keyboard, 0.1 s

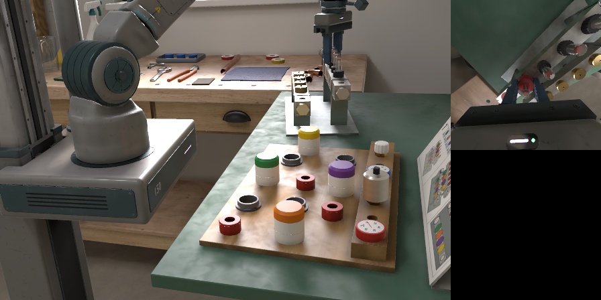R 276 259 1311, -1 100 0, -72 0 -70, 32. Base. Camera 397, -2 36 93, 100 6 0

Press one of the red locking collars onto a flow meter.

> a1 f4 x32
